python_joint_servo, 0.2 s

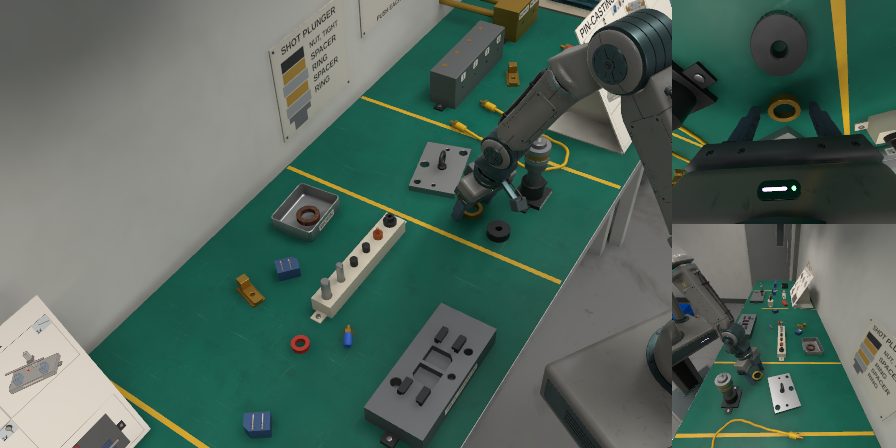R joints -8 36 4 115 -11 10 11, 578 105 15, 32 7 -94, -19 98 0, 72. Torso joints 477. Base. Camera -353 720 1117, 66 -23 -72, -40 -91 -8
arm.servo_j([-0.146, 0.625, 0.064, 2.015, -0.200, 0.168, 0.193])
arm.gripper.move(0.072)
torso.move(0.477)
base.move(0.000, 0.000, 0.000)

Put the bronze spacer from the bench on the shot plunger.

arm.gripper.move(0.032)
